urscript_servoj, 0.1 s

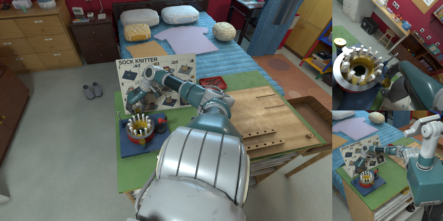R joints -10 57 15 69 94 -69 -75, 398 -535 95, 1 -1 -100, 77 64 0, 30, tips 15 25 125, 24 69 125, 6 70 126, -10 41 57, -22 41 52. Torso joints 805. Base. Head -70 50. Camera 77 -79 741, 22 -60 -77, -94 -34 0
servoj([-0.1706, 1.0027, 0.2693, 1.2127, 1.6426, -1.2004, -1.3124])
rq_move(175)
set_thumb([0.015, 0.025, 0.125])
set_index([0.024, 0.069, 0.125])
set_middle([0.006, 0.070, 0.126])
set_ring([-0.010, 0.041, 0.057])
set_little([-0.022, 0.041, 0.052])
set_torso([0.805])
set_base([0.000, 0.000, 0.0000])
set_head([-1.2198, 0.8725])

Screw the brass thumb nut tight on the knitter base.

servoj([0.1706, 1.0223, 0.0114, 0.9444, 1.6512, -1.5276, -1.7981])
rq_move(176)
set_thumb([0.015, 0.024, 0.125])
set_middle([0.006, 0.069, 0.126])
set_ring([-0.010, 0.041, 0.062])
set_little([-0.021, 0.040, 0.055])
set_base([0.000, 0.000, -0.0004])
